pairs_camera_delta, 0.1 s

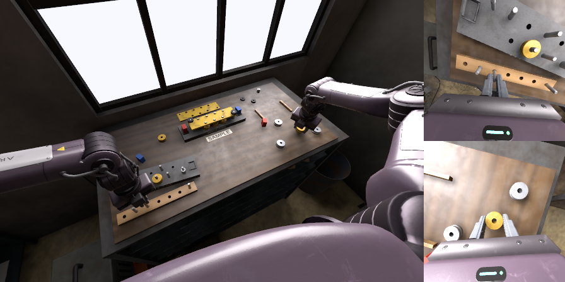R 435 -62 835, 24 38 89, 71 55 -43, 37. L -233 207 579, -1 61 79, 81 -46 36, 8. Base. Camera 660, 0 -61 -79

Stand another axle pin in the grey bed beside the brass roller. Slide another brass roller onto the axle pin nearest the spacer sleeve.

R: position x=+0 y=+0 z=-1 rotation rx=+0.0 ry=+0.0 rz=-0.1 grip=-10 | L: position x=-3 y=-20 z=-3 rotation rx=+0.0 ry=+0.1 rz=+0.0 grip=-8 | base forward=+0 left=+0 turn_left=+0.0
